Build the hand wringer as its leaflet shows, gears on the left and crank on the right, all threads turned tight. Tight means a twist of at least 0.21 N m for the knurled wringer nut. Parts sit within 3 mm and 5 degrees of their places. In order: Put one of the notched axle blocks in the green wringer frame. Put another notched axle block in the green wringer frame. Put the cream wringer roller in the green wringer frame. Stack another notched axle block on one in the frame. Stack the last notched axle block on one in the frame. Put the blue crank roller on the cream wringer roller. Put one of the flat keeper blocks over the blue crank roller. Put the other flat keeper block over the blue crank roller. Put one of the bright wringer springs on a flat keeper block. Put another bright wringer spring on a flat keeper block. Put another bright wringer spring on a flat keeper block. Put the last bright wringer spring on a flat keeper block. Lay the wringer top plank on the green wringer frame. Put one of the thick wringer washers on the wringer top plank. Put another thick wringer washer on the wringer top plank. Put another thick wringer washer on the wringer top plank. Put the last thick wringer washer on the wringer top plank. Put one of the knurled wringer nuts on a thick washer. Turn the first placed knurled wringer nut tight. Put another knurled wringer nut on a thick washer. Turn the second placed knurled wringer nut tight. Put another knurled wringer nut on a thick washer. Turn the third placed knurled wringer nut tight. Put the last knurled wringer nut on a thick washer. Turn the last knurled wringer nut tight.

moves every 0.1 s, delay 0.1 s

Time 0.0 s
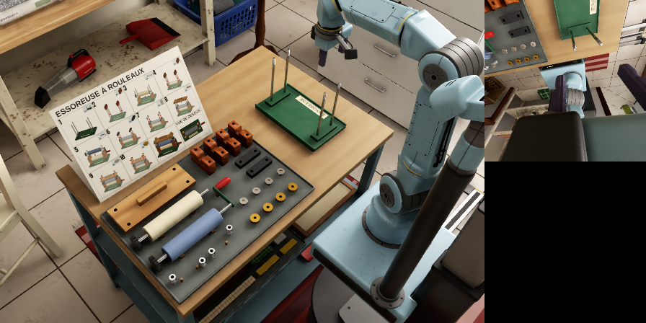C551 R556711504500600500572500569072e606659440

hold
R500498500
R500491500e500491500
R500483500e500482500
R500477500e500478500
R500475500e500480500
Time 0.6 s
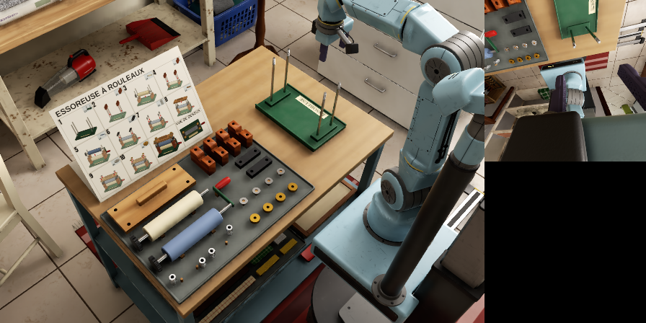C551 R556706504500600500572500569072e606655440

R500476500e500480500
R500479500e500480500
R500481500e500480500
R500481500e500480500
R500484500e500480500
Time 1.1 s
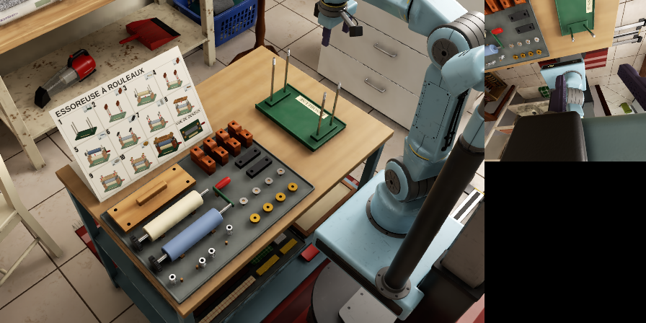C551 R556694504500600500572500569072e606644440

R500491500e500484500
hold
hold
hold
hold
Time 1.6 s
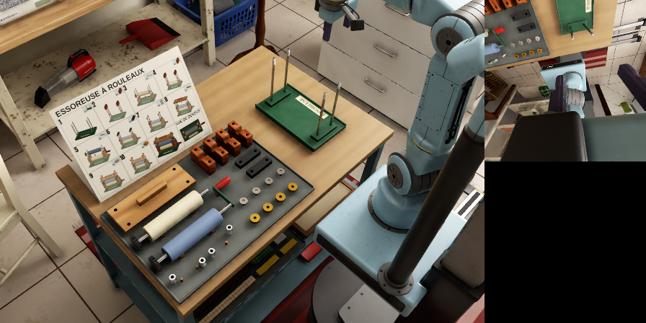C551 R556690504500600500572500569072e606638440

hold
B500506500
B500520500
B500534500
B500542500
B500537501
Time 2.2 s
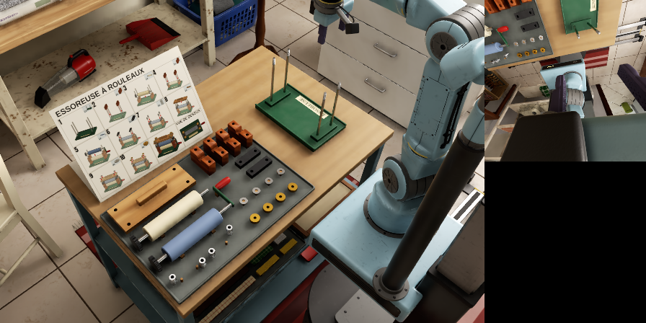C551 R551690499500600500572500569072e601638434

B500524501
hold
hold
hold
hold
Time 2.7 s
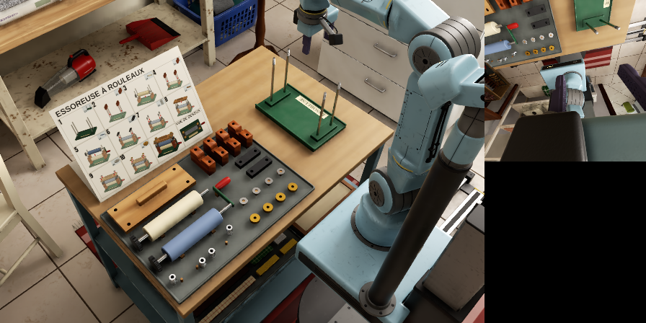C551 R542690491500600500572500569072e593638427

hold
hold
hold
hold
R500501501500501500500
R499502501500502500500
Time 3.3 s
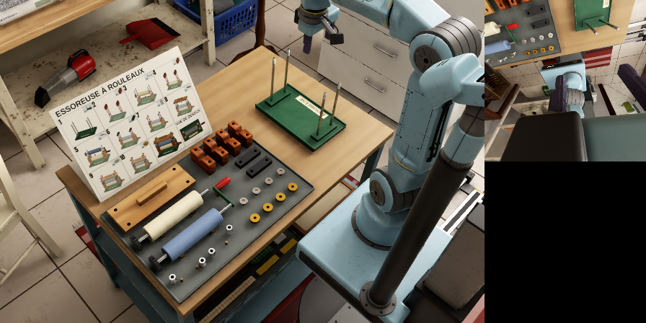C551 R542690491500600500572500569072e593638427

R499503501500503501500
R499504501500504501500
R499505502500505501500
R497506503500505501500
R497506502500506501500
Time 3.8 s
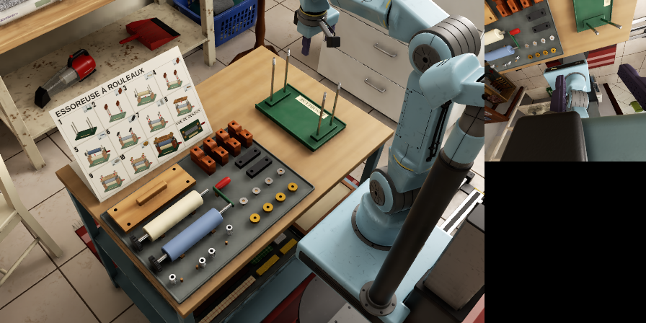C551 R542693492499600500577501564072e593638427

R497507502500507501500
R497509502500508501500
R496510503500509501500
R496509503500509501500
R496510503500510502500
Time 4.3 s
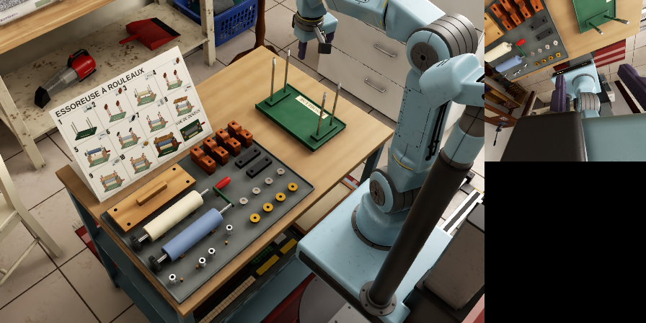C551 R540697493497600500586502551072e592638429

R495511503500511502500
R495511503501511501500
R495512502501511501500
R495512502500512502500
R494512502500512502500
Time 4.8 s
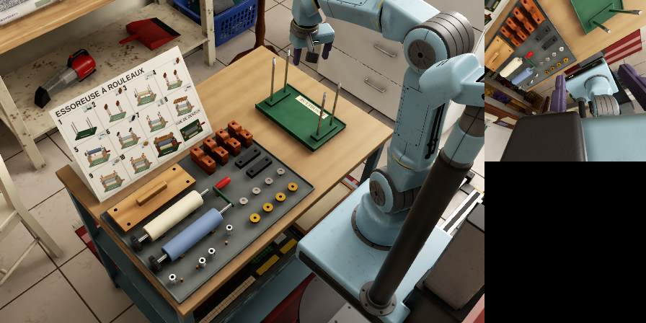C551 R537703495495600502594504533072e591638431

R494512502500513502500e494501501
R494512501500513502500e493500499
R493514502500516502500e491500499
R492518502501520503500e490501499
R491520502501522503500
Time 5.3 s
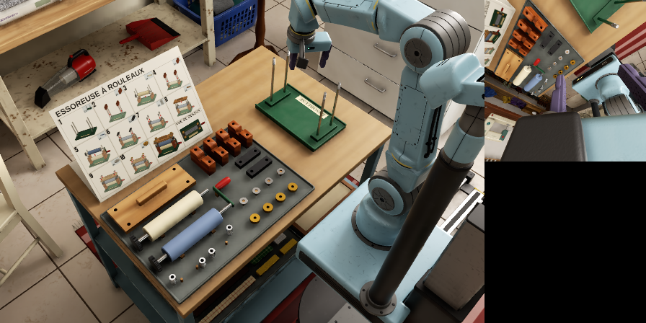C551 R535708495493600503598507517072e590639432

R490520501501523503500
R490519501501523503500
R492515501502520503500
R495510500501514503500e494500497
R497507500501511502500e494500496
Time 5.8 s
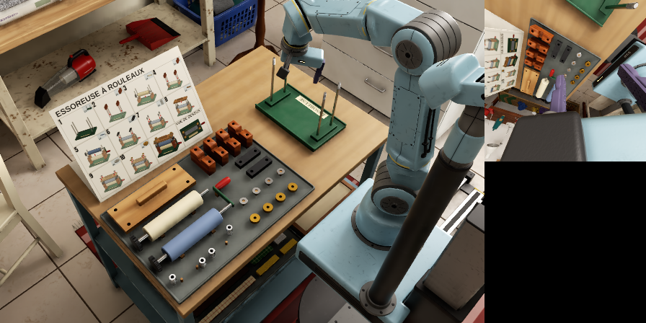C551 R531716496490599508598511486072e586639432

R495508500501511502500e494501496
R496507500501510502500e496501497
R498506500501510502500e497500498
R497505500501509502500e497500498
R498504500501508502500e497500497
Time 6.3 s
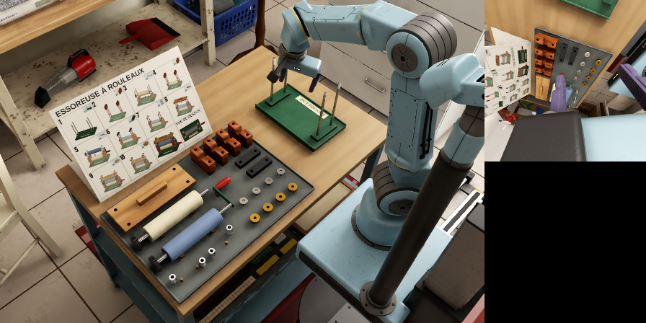C551 R529719496488599512593516467072e583639431

R498503500501506502500
R498503499500505501500
R499503500500505501500
R499502500501504501500
R499501500501503501500
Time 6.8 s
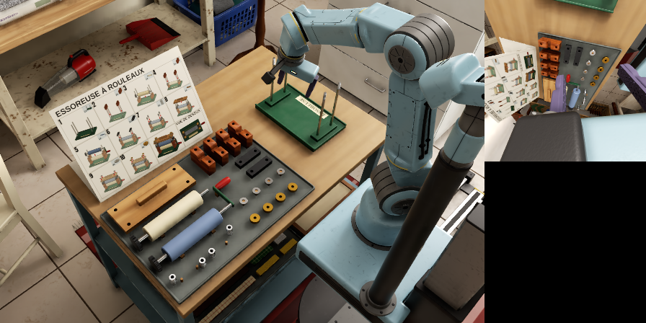C551 R528721496486598514588519457072e582639430

R499500500500502501500
hold
hold
hold
R496510501500510503463e489502497
R491520503499522506500
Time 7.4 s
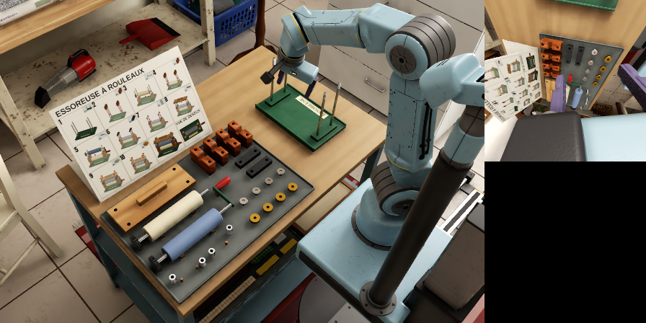C551 R528721496486598515587520455072e583639430

R486528504498531509500
R485533506497537511500
R485535505497540513500
R484535505497540514500
R484536506495540515500
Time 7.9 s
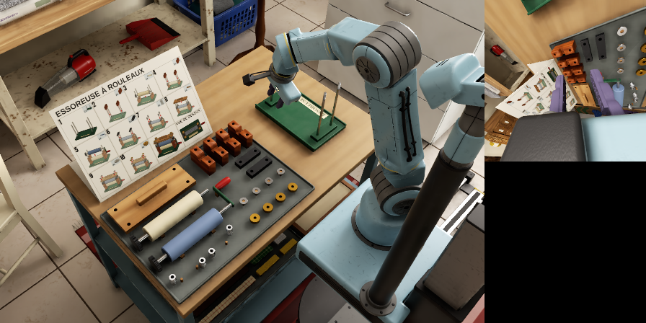C551 R521736498480595522543529415035e566643428

R484535506495538516500
R486531505495534515500
R488528504495531514500
R489525504495527513500
R491520502495521510500e495505519
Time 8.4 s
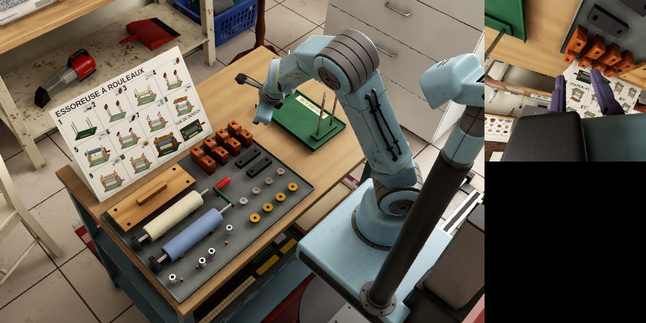C551 R513755501472591531471522407035e550650432

R493516502496518509500e497504518
R493515502496516509500e493506512
R493515502496515509500e485510504
R492514502497515508500
R493511502498512506500
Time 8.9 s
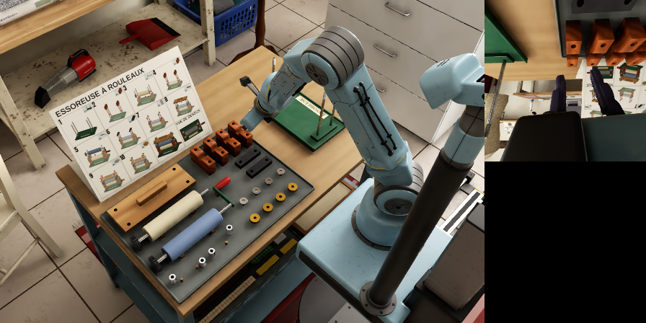C551 R509764502467588534437507422035e545654439

R496507501498508505500
R498504501499504503500
hold
hold
hold
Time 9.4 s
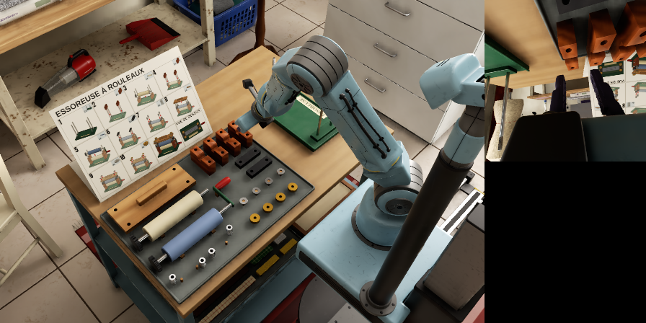C551 R507768503466587536427500431035e539658438

hold
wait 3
R502511501
R503522501
R503528501
R503527501
